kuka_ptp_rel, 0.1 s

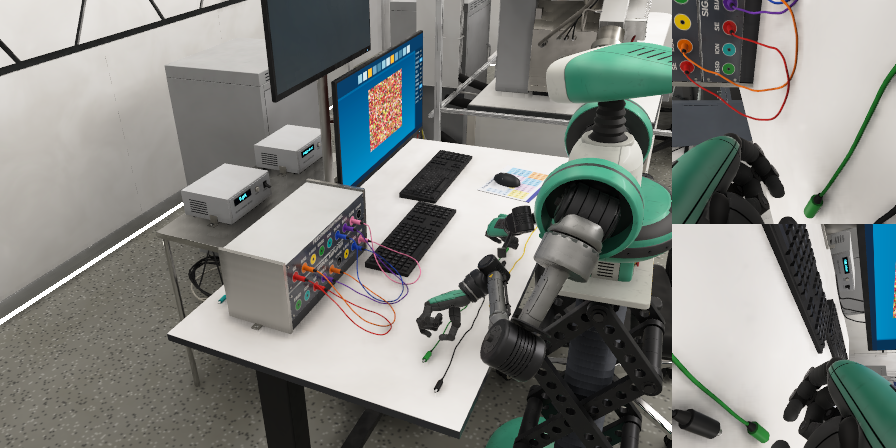R joints -25 32 -24 133 -36 -97 39, 260 -304 41, -19 -57 -80, 94 -33 0, 8, tips 17 31 106, 18 64 108, 6 43 74, -10 40 66, -22 39 59. L joints 21 42 -72 124 -21 -108 48, 320 205 43, 2 69 -73, -100 4 0, 9, tips 18 -30 107, 18 -64 108, 7 -44 74, -10 -40 66, -22 -39 60. Torso joints 346. Base. Camera -37 1357 1031, 41 -78 -48, -90 -43 -6

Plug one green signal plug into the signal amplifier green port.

R: PTP_REL {A1 0.90, A2 -1.22, A3 -0.17, A4 -2.15, A5 -0.33, A6 -0.31, A7 0.62}
R: GRIP(8.4)
L: PTP_REL {A1 -0.14, A2 -0.14, A3 -0.61, A4 -1.21, A5 -0.53, A6 1.46, A7 0.03}
L: GRIP(8.4)
